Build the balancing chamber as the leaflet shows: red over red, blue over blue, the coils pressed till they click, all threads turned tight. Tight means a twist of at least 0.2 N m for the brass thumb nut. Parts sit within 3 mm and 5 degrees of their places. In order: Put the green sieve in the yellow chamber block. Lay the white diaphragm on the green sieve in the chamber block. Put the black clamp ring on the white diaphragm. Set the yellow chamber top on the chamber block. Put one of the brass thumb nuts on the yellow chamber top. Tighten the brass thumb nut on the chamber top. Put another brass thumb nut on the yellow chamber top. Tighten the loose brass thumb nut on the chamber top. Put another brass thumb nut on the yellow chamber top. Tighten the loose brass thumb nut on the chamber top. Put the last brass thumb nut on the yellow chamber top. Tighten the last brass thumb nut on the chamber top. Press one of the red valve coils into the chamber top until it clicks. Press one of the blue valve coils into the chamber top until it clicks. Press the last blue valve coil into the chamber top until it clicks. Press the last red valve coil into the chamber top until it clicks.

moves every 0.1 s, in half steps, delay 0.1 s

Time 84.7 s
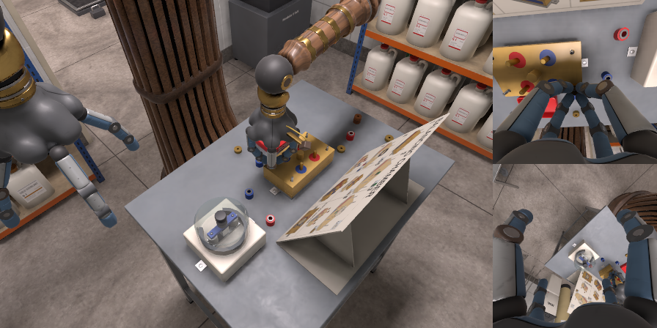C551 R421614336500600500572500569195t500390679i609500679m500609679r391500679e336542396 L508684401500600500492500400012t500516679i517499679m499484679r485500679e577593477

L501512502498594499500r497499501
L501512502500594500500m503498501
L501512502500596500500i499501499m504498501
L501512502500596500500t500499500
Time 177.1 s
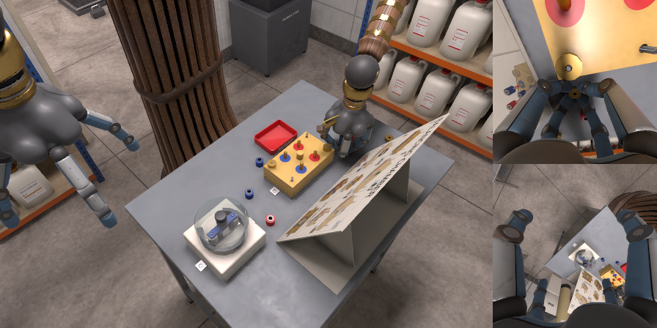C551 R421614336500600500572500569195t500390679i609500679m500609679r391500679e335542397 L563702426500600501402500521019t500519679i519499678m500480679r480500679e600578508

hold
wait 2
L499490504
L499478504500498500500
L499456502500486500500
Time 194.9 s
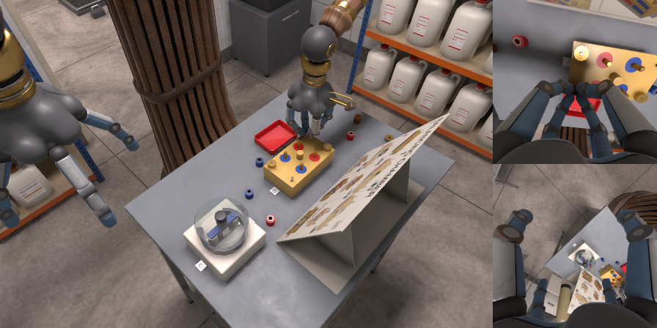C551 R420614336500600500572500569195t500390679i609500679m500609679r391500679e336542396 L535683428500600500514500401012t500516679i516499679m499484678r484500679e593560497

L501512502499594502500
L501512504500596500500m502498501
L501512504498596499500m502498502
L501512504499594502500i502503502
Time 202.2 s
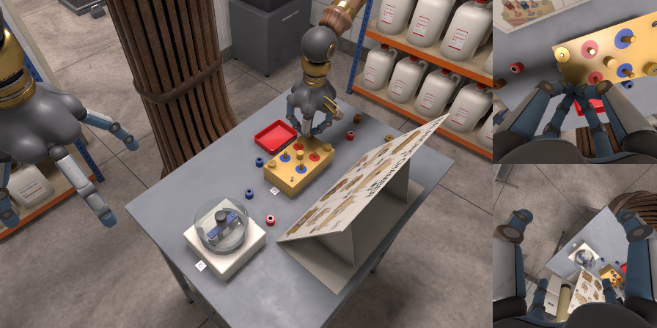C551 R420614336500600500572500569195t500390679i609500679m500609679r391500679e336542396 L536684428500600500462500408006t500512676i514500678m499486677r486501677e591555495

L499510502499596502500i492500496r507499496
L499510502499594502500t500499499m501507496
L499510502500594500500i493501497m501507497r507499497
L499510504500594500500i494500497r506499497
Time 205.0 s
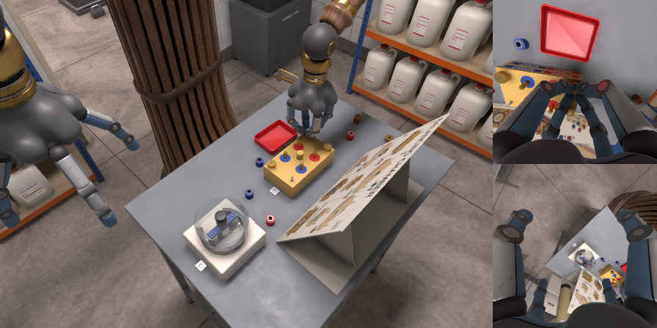C551 R421613336500600500572500569195t500390679i609500679m500609679r391500679e336542397 L535682429500600500479500598012t500516679i516500679m500484678r484500678e591553495

L501500502
L499498502500500500500
L499498504500476500500
L499498504498436499500
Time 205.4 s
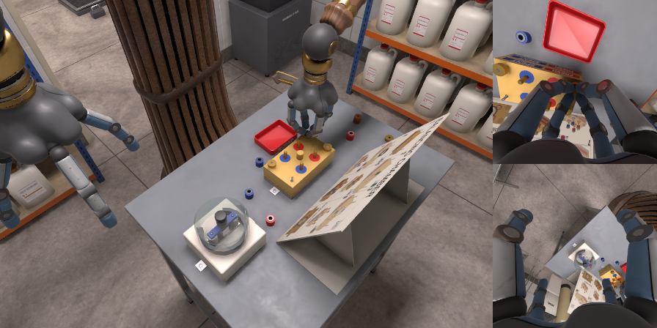C551 R421614336500600500572500569195t500390679i609500679m500609679r391500679e336542397 L536682428500600500474500597013t500516679i516500679m500484679r484500679e591553495

L499500502498414499500
L499500502500408500500
L499500502500408500500
L501498502500408500500
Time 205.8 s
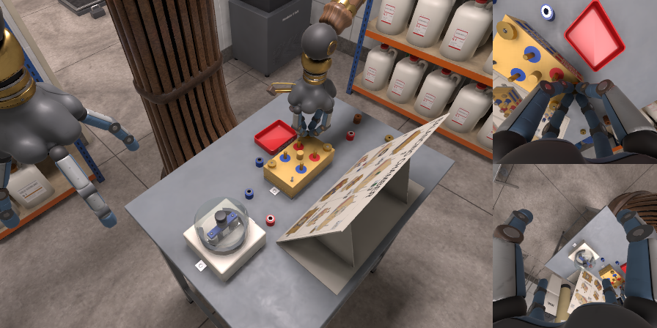C551 R421614336500600500572500569195t500390679i609500679m500609679r391500679e335542397 L536682428500600500431500572013t500516679i516500679m500484679r484500679e591553495

L501498504500408500500e495494495
L499498504500408500500
L499498502498408499500
L499500502498406499500
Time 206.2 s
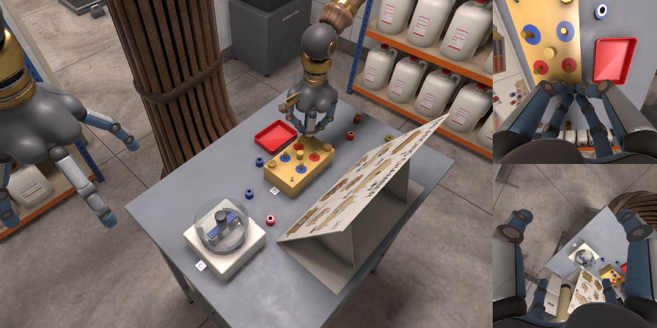C551 R421614336500600500572500569195t500390679i609500679m500609679r391500679e335542397 L536682428500600500400500500013t500516679i516500679m500484679r484500679e590552495

L499500504500406500500
L499500504500408500500
L499498504500408500500
L499498502500408500500
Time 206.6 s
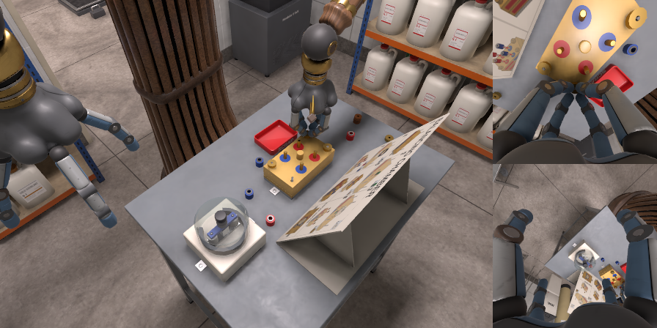C551 R421614336500600500572500569195t500390679i609500679m500609679r391500679e335542397 L536682428500600500425501434013t500516679i516500679m500484679r484500679e590552494

L499498502498408499500
L499500504498408499500e495494495
L499500504500408500500
L499498502500408500500
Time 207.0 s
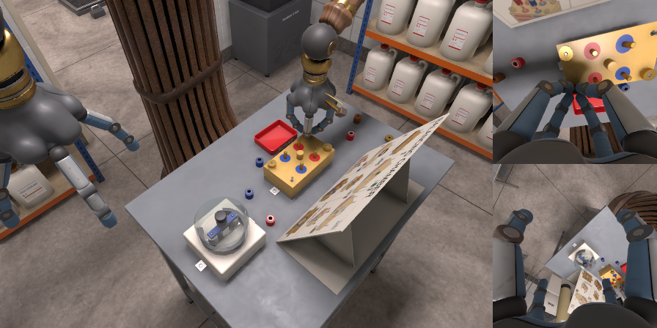C551 R421614336500600500572500569195t500390679i609500679m500609679r391500679e335542397 L536682428500600500487500401013t500516679i516500679m500484679r484500679e590551494

L501498502500408500500
L501498504500408500500
L499498504500408500500
L499498502500408500500e492494492
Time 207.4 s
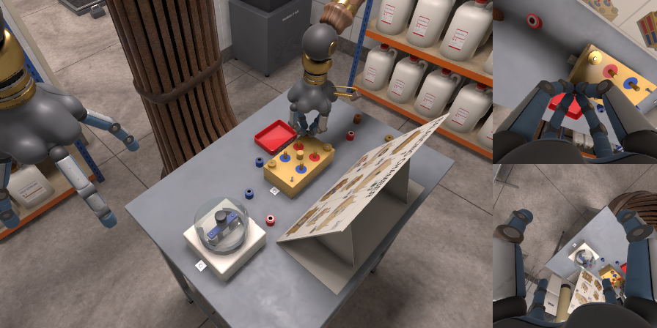C551 R421614336500600500572500569195t500390679i609500679m500609679r391500679e335542397 L536682428500600500555500417013t500516679i516500679m500484679r484500679e589550494

L499498502500408500500
L499502502500408500500
L499510504500406500500
L501512504500422500500
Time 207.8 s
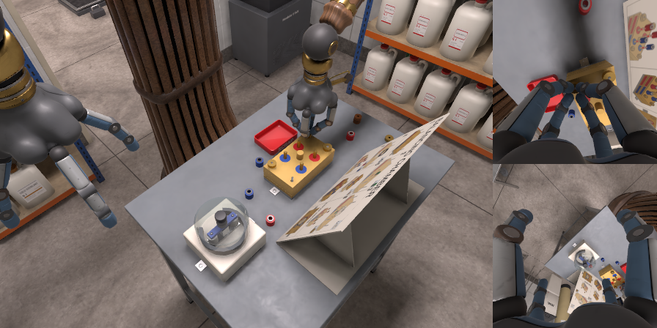C551 R420614336500600500572500569195t500390679i609500679m500609679r391500679e335542397 L535682428500600500596500473013t500516679i516500679m500484679r484500679e588549493

L501506502500460500500
hold
Lm499500500r499502500
hold
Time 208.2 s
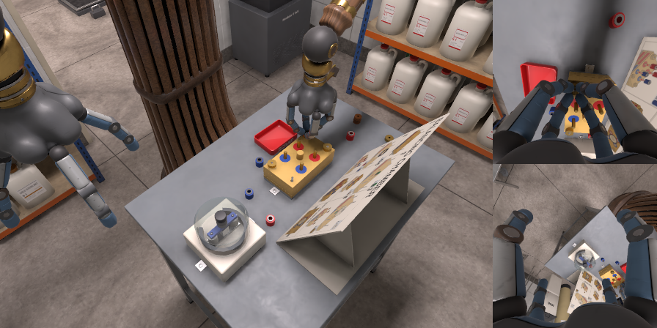C551 R420614336500600500572500569195t500390679i609500679m500609679r391500679e336542397 L536684428500600500600500510013t500516679i516500679m501483679r484499678e588549492

L499504502500516500500r499502501e509520505
L499508502498552499500e516542509
L501512502498582499500e513538506
L501512504500592500500
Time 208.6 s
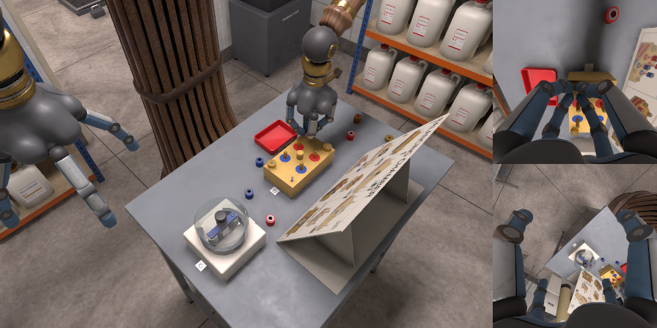C551 R420614336500600500572500569195t500390679i609500679m500609679r391500679e336542397 L535684428500600501600500499013t500516679i516500679m500484679r484501678e590553494

L501512502500594500500
L499512502500596500500m500500501
L501512504500596500500r498499502
L501512504498594499500
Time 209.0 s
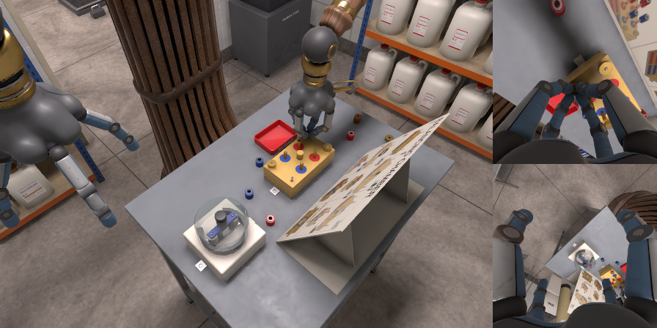C551 R420614336500600500572500569195t500390679i609500679m500609679r391500679e336542396 L536684428500600501577501436013t500516679i516499678m499483679r485501678e590554494

L501512504498594499500i500502501r498498502
L501512504500594500500m501500501
L501512502500594500500m501500500
L501512502500596500500i501503500r497497501
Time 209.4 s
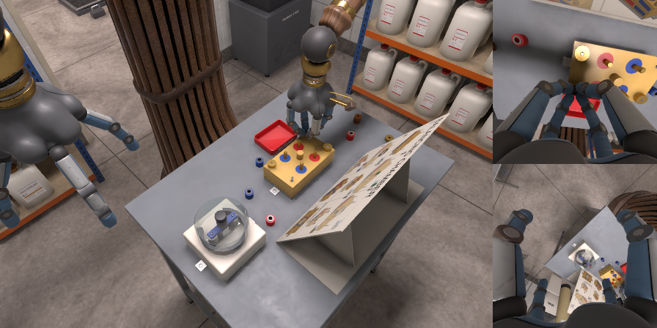C551 R420614336500600500572500569195t500390679i609500679m500609679r391500679e336542396 L535684428500600500507500400013t500516679i516499679m499484679r485501679e591555495

L501512504500596500500i501503501
L501512504500594500500
L501512502500594500500i501503501e496504493
L499512504500596500500i501503501m502500500
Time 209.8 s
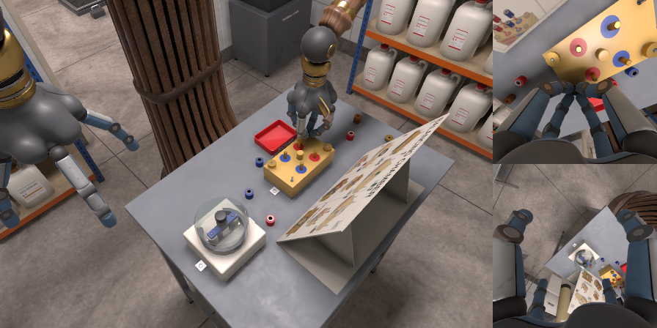C551 R420614336500600500572500569195t500390679i609500679m500609679r391500679e336542396 L536684428500600501447501415013t500516679i516499679m499484679r484501678e591555495

L499512504500596500500r498497502
L501512504499594502500i502504501
L501512504499594502500m502501500
L501512504500594500500
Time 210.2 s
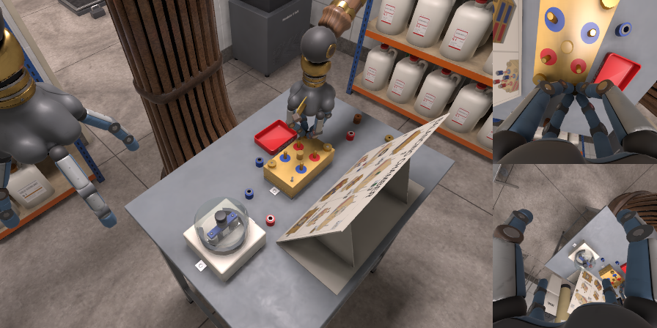C551 R420614336500600500572500569195t500390679i609500679m500609679r391500679e336542396 L535684428501600500404501471013t500516679i515499679m500483679r484500679e591554494

L499512502500594500500
L499512502500596500500
L499512504500596500500i502502501
L499512504499594502500m501500500
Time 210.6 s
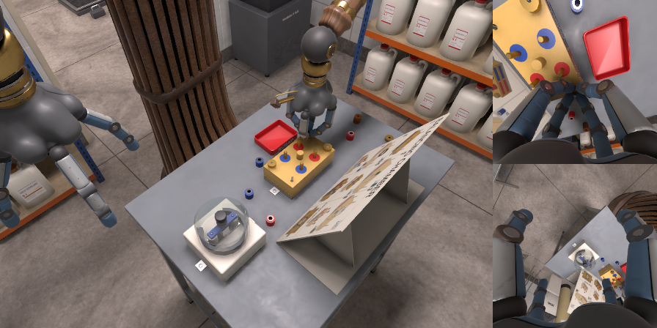C551 R421614336500600500572500569195t500390679i609500679m500609679r391500679e336542396 L536684428501600500412500548013t500517679i516501679m500484679r484501679e591555495

L499512504499594502500r497497502e499508496
L499512504500594500500e499506496
L499512504500596500500r497496502e498512493
L499512504500596500500i502501501m500499500e499510496
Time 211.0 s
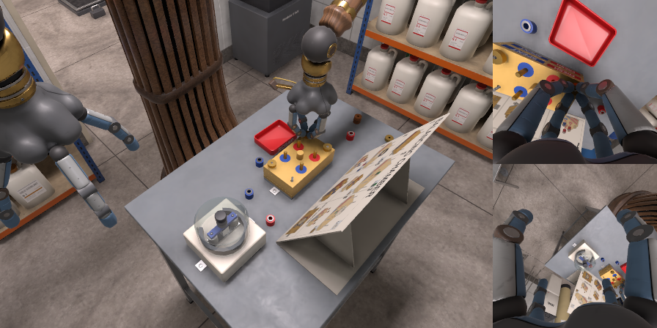C551 R421614336500600500572500569195t500390679i609500679m500609679r391500679e336542396 L536684428500600500465500594013t500517679i516501679m501484679r484501679e591554495

L499510504500594500500t500499500e499508496
L501506504500594500500i502500502e501508498
L501504504499580502500r496496502
L499504504500544500500m499500501
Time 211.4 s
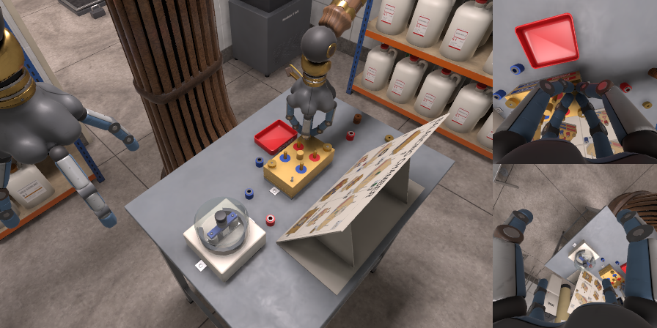C551 R420614336500600500572500569195t500390679i609500679m500609679r391500679e336542396 L536684428500600500527500596013t500516679i516501679m501484679r484500679e591554495

Lr500501500
L501504502m499500500r502503499
Lr503503498
L501500502500486500500
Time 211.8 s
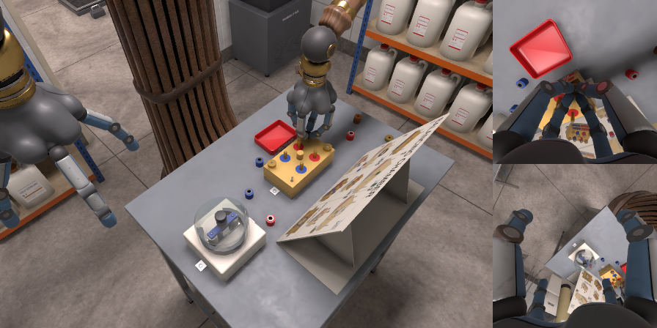C551 R420614336500600500572500569195t500390679i609500679m500609679r391500679e336542397 L535684428500600500552500585013t500516679i516500679m500484679r481498680e591554495

L501496502500450500500i503501501
L501490504500420500500
L499490504500410500500
L499494504500408500500i499499499e497492497
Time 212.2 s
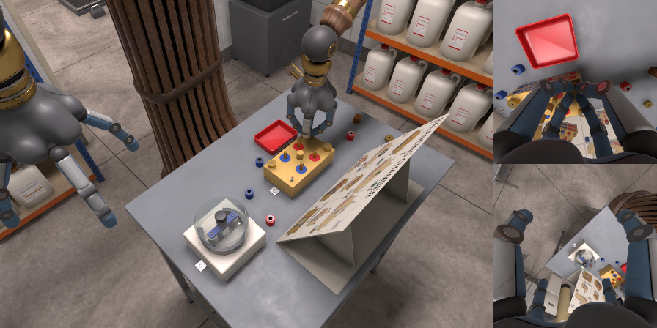C551 R421614336500600500572500569195t500390679i609500679m500609679r391500679e336542397 L536683428500600500520500598013t500516679i518501680m500484679r484500679e591554495

L499498502500408500500t500501500i498499499
L499498502498408499500
L499500502498408499500
L501500502500408500500
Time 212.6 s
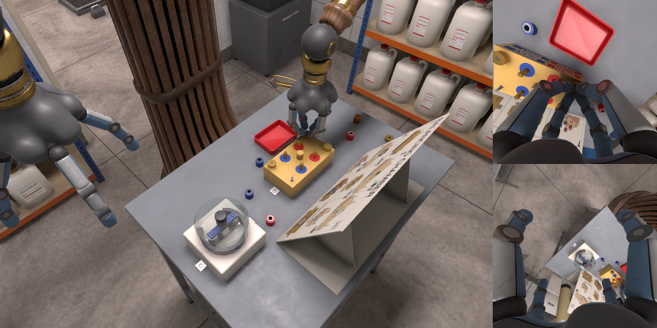C551 R420614336500600500572500569195t500390679i609500679m500609679r391500679e335542397 L535682428500600500451500587013t500516679i517500679m500484679r484500679e590552495

L501498504500408500500
L499498504500408500500
L499500504500408500500e494496492
L499500502498408499500
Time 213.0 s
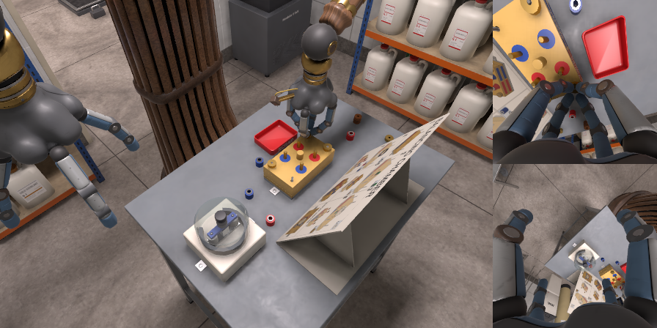C551 R421614336500600500572500569195t500390679i609500679m500609679r391500679e336542397 L536682428500600500406500533014t500517679i516500679m500484679r484500679e590552495

L499498502498408499500
L499498504500408500500
L499498504500408500500
L499498502500408500500
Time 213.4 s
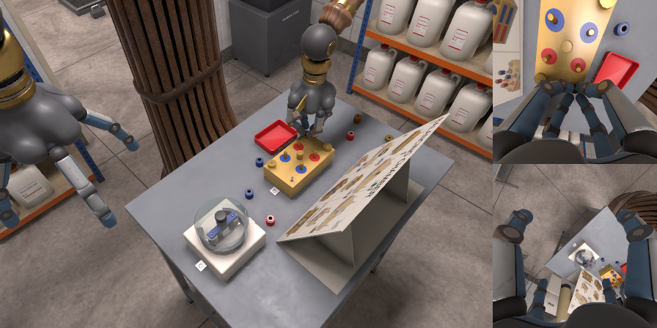C551 R420614336500600500572500569195t500390679i609500679m500609679r391500679e335542397 L536682428501600500407501463014t500517679i516500679m500484679r484500679e589551494

L499500502498408499500
L499500504498408499500
L499498504500408500500e495496495
L501498502500408500500
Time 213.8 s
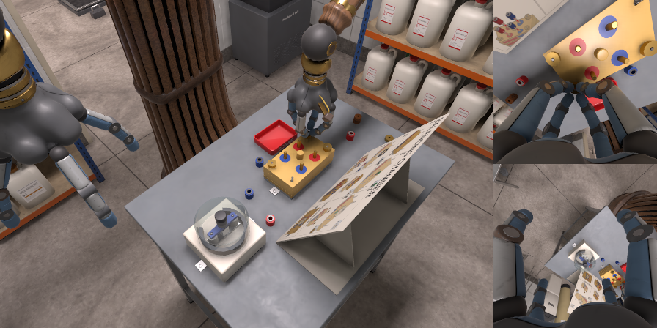C551 R421614336500600500572500569195t500390679i609500679m500609679r391500679e335542397 L535683428500600500454500411014t500517679i516500679m500484679r484500679e589551494

L499498502500408500500
L499498502500408500500
L501500502500408500500
L501500504498408499500
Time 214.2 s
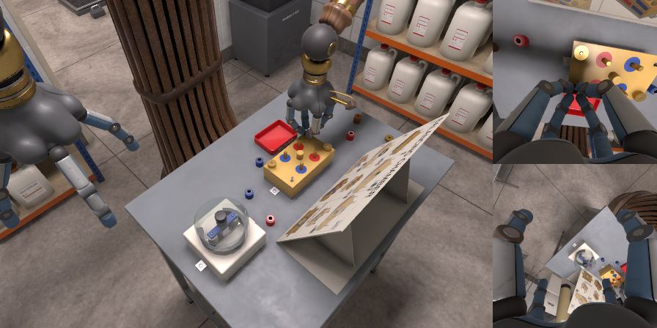C551 R421614336500600500572500569195t500390679i609500679m500609679r391500679e335542397 L535682428500600501523501403014t500517679i516500679m500484679r484500679e588549493

L499498504498408499500e492492492
L499498504500410500500
L499500502500410500500
L499504502500408500500
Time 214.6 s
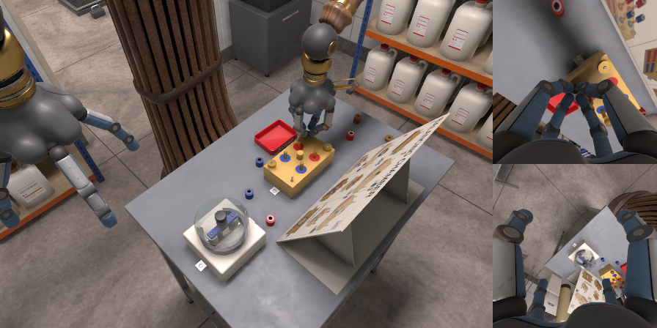C551 R421614336500600500572500569195t500390679i609500679m500609679r391500679e335542397 L536682428500600500581500442014t500517679i516500679m500484679r484500679e588547493

L499508502500408500500
L499510504500422500500e493502490
L499506504500458500500e494500492
hold
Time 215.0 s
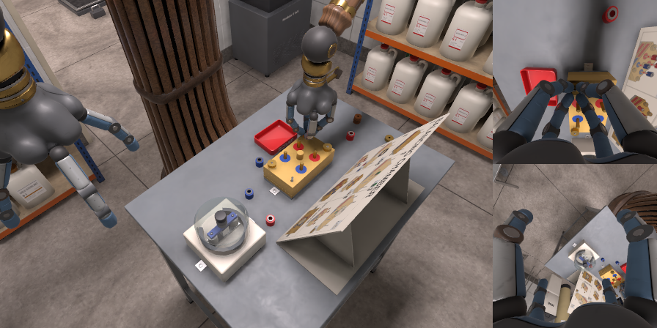C551 R421614336500600500572500569195t500390679i609500679m500609679r391500679e336542397 L536684428500600500600500505013t500517679i516501679m500484679r484499679e586547491

Lt500499500r500501500
Li501498500
L499502502500516500500e511524505
L499506502500552500500e522544512
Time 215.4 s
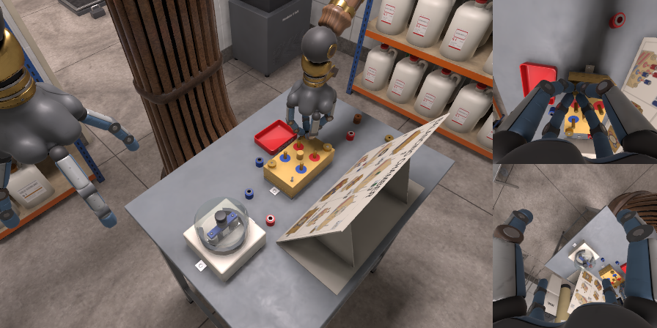C551 R421614336500600500572500569195t500390679i609500679m500609679r391500679e336542397 L536684428500600500599500510013t500517679i516501679m500484679r484499679e586547491

L501510504500582500500
L501510504500594500500i500499501m501500500
L499510504500596500500
L499510502500594500500
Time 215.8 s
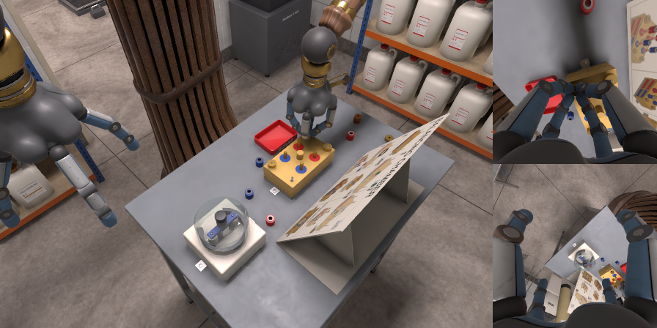C551 R421614336500600500572500569195t500390679i609500679m500609679r391500679e336542397 L536684428500600500591500459013t500516679i516499678m499484679r484500679e589552493

L501510502499594502500m502500501
L501510504499596502500i501500502r501500501
L499510504500596500500
L499510504500594500500t500500499m503501500
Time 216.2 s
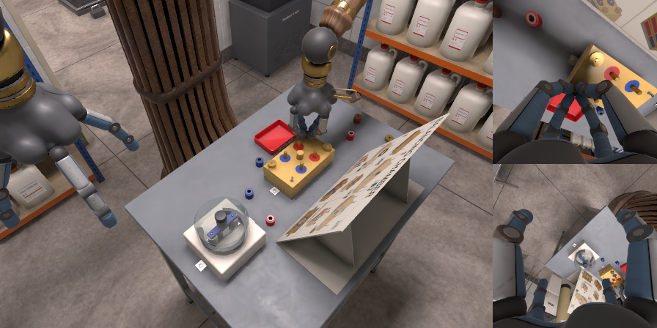C551 R420614336500600500572500569195t500390679i609500679m500609679r391500679e336542396 L536684428500600501550501413013t500516679i516499678m499483679r483500679e590553494

L499512504499594502500
L501512504498596501500i502501501
L501512504498596499500m503501500e496508493
L501512504500594500500t500500501r500500499e496506493
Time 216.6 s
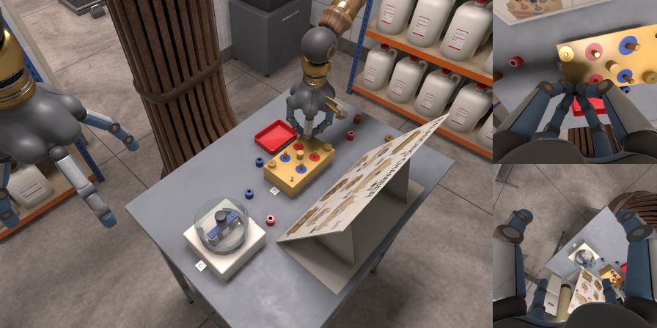C551 R420614336500600500572500569195t500390679i609500679m500609679r391500679e336542396 L536684428500600500472500404013t500516678i516499679m499484679r484500680e590554494

L501512502500594500500m504500500r500499499
L501512502499594502500
L499512502499596502500
L499512502500596500500
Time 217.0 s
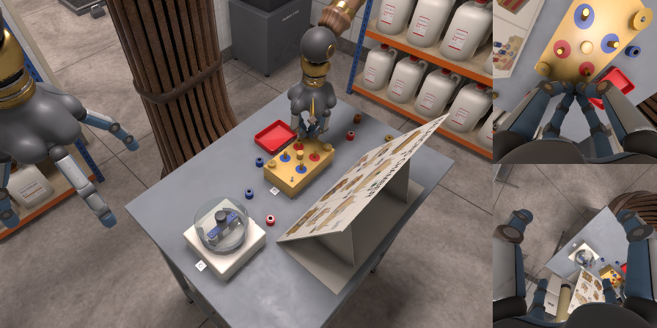C551 R420614336500600500572500569195t500390679i609500679m500609679r391500679e336542396 L536684428501600500421501439012t500516679i516500679m499484679r483500679e590553494

L501512504500594500500t500501500i503501502
L501512502500594500500m504500500r501499500
L499512502502594501500
L499512504502594501500m504500500
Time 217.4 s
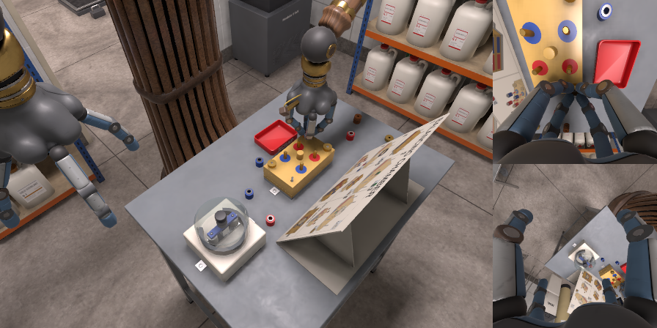C551 R420614336500600500572500569195t500390679i609500679m500609679r391500679e336542396 L536684428500600499401501515012t500516679i515500678m500484679r483500679e590554494

L499512504500596500500
L499512504500596500500i504500502
L501512504500594500500r502498500e496504493
L501512504500594500500t500501501m502500500e496504493
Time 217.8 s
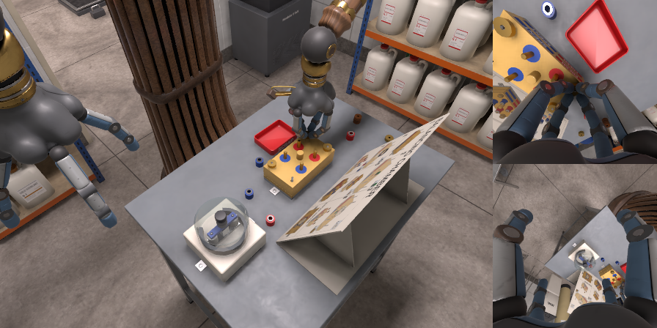C551 R421614336500600500572500569195t500390679i609500679m500609679r391500679e336542396 L536684428500600500435501576013t500516679i515500678m501484679r483501679e590554494

L499512504502596501500e501512496
L499512502502596501500m501500500
L499512504500594500500
L499512504500594500500r501497499
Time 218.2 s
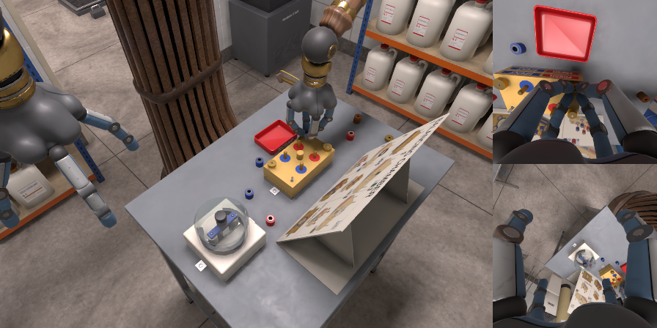C551 R420614336500600500572500569195t500390679i609500679m500609679r391500679e336542396 L536684428500600500501500600013t500517679i516500678m502484679r484501679e590554494

L499512504500580500500i504501502m501500500
L501512504500544500500i504502503m501500500r501495500
Li503504503r501494500
L499512504500504500500r500493500
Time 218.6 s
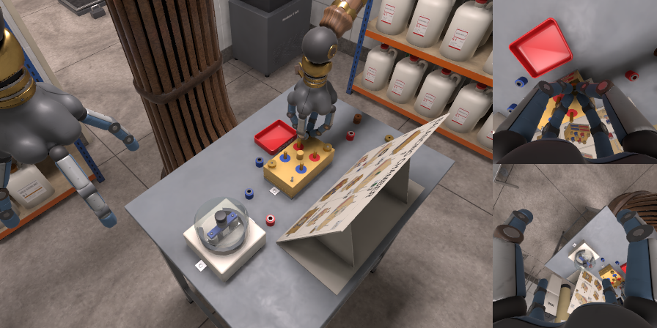C551 R420614336500600500572500569195t500390679i609500679m500609679r391500679e336542396 L536684428500600500551500586014t500517679i517497679m500483679r484503678e591554494

Lt500499500i503506502r500493500
L501510504t500504499i508506502m500496500r495493500
L501504504t500511499i515507501m500490500r488494500
L501496504500486500500t500512499i517507501m499491500r487499500
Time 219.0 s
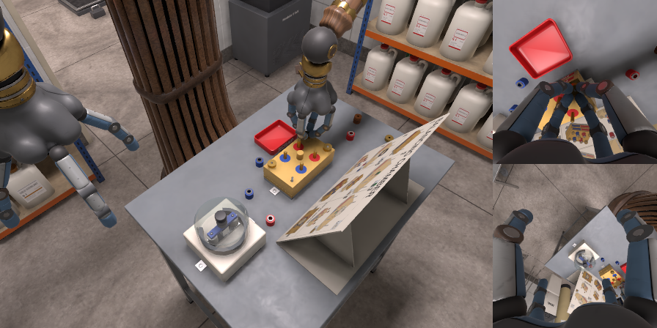C551 R420614336500600500572500569195t500390679i609500679m500609679r391500679e336542396 L535684428500600500552500585015t500517679i516497679m501483679r484497678e590554494

L498490506500450500500i513503500r493503501
L498488506498422499500t500501500i501498499r498505501
L499494504498410499500i496496499e493490494
L499498502500408500500i494497499
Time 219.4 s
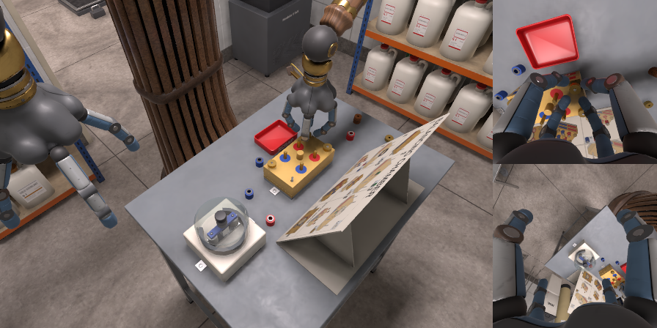C551 R421614336500600500572500569195t500390679i609500679m500609679r391500679e336542397 L536683428500600500520500598035t500529678i532503680m500474679r473498679e591553495

L499500502500408500500t500499501
L501500502500416500500
L501506502500448500500t500499500
L499512504
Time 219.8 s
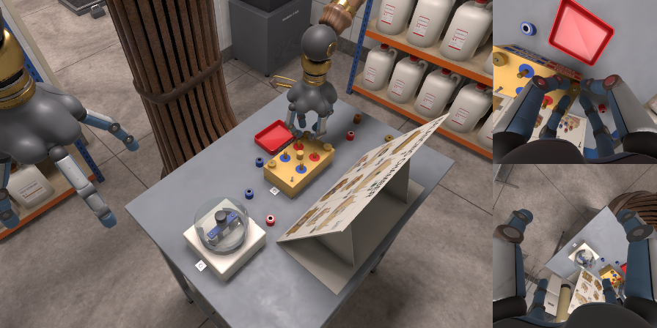C551 R420614336500600500572500569195t500390679i609500679m500609679r391500679e336542397 L536683428500600500453500588033t500527679i526500679m500474679r474500679e590552494

L499516504
L499514502
L499508502500500500500
hold
